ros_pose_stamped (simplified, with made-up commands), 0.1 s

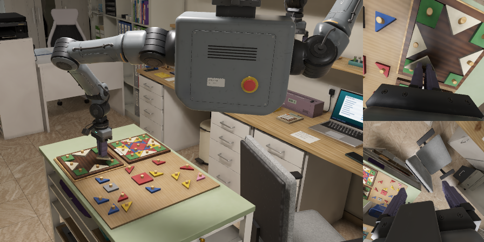R 496 -219 531, 0 0 -100, 0 -100 0, 94. L 298 553 69, 0 0 -100, 59 81 0, 11. Base. Camera -1138 -34 866, 91 15 -39, 17 -99 2
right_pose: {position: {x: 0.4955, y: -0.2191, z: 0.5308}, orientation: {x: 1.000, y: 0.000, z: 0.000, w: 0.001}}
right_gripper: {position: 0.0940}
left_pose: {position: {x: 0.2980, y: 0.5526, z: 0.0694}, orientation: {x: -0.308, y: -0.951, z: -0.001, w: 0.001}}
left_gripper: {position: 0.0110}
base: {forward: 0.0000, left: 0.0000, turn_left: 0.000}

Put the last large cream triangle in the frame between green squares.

right_pose: {position: {x: 0.4956, y: -0.2192, z: 0.5308}, orientation: {x: 1.000, y: 0.000, z: 0.000, w: 0.000}}
left_pose: {position: {x: 0.3365, y: 0.5572, z: 0.0685}, orientation: {x: -0.312, y: -0.950, z: -0.001, w: 0.002}}
left_gripper: {position: 0.0000}
base: {forward: -0.0001, left: 0.0000, turn_left: 0.000}
